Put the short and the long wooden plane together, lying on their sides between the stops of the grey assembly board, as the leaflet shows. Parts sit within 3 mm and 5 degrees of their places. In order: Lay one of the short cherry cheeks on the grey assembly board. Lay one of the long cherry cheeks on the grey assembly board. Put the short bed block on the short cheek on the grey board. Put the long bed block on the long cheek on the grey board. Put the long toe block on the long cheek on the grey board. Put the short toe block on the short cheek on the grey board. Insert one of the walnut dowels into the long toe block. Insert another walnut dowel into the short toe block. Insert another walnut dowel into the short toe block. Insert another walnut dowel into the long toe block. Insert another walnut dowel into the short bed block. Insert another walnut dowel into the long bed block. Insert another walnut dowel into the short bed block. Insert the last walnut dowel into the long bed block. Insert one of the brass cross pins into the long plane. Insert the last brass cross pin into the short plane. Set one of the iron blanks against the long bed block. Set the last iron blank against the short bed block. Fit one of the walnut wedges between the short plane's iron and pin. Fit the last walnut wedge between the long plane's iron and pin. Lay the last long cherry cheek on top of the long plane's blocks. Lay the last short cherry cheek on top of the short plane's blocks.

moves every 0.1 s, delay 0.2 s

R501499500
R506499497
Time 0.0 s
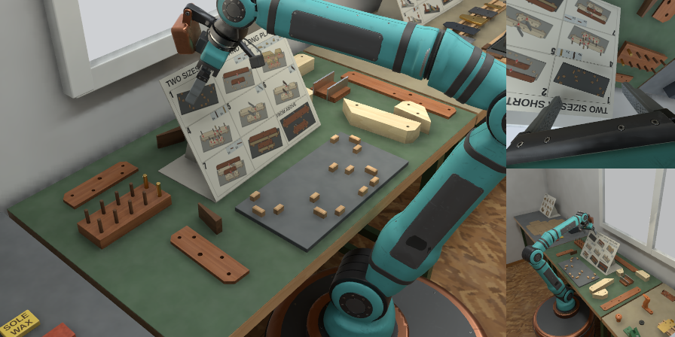C536 R471660543456588519478510403110

R514499493
R527499486
R539499480
R548499475
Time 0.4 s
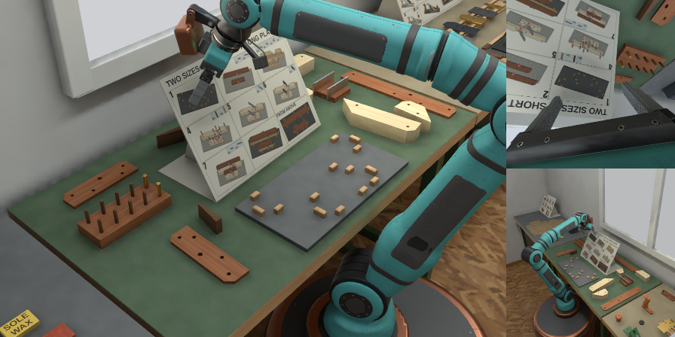C536 R475660541456588519478510403110

R553499473
R554499472
R555500471
R553500472
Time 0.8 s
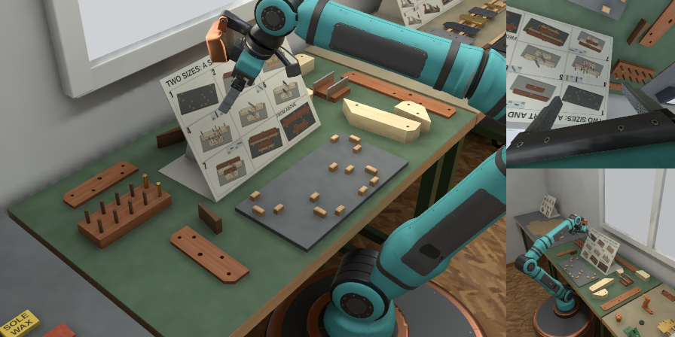C536 R493660531456588519478510403110

R549500474
R540500480
R529500485
R516500491
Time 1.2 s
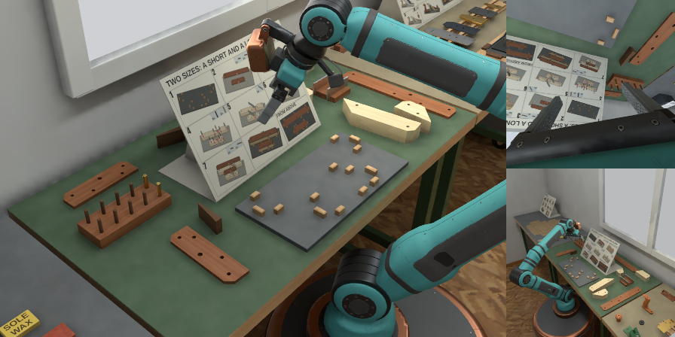C536 R512660521456587520478510403110

R507500496
hold
R499499500
hold
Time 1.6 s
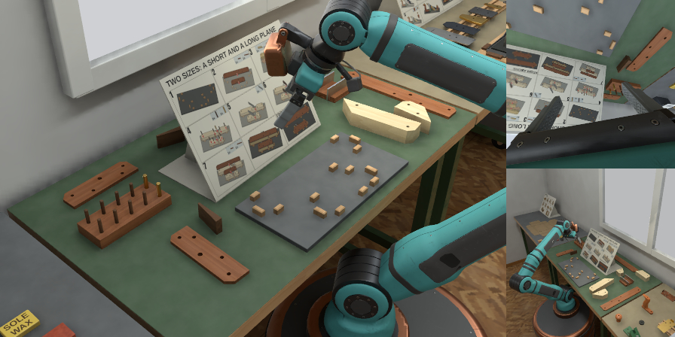C536 R517660519456588519478510403110

hold
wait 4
R498499500 B499500500
B492502500
B480505500
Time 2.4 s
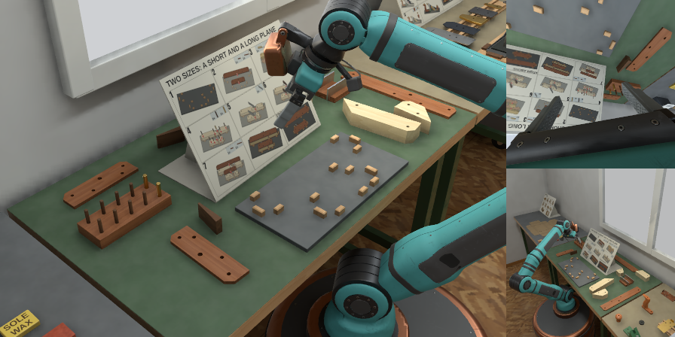C536 R516660519456588519478510403110

B467508499
B456511499
B447513499
R501500500 B440514499
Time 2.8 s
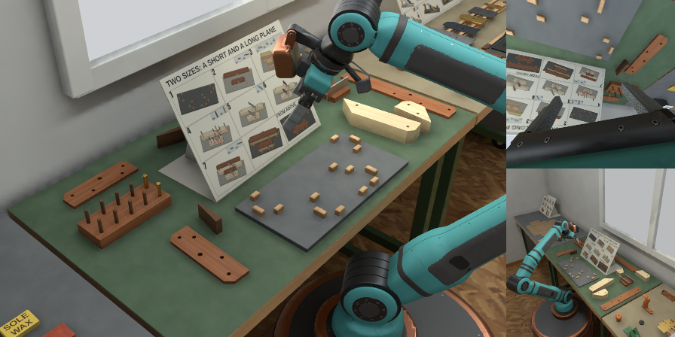C536 R525660515456588519478510403110

B437515499
B438515499
B443514499
B449512499
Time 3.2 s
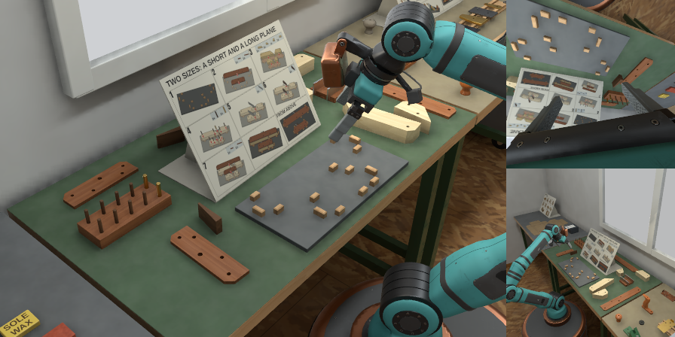C536 R549660504456588519478510403110

B458509499
B470507499
B484504500
hold
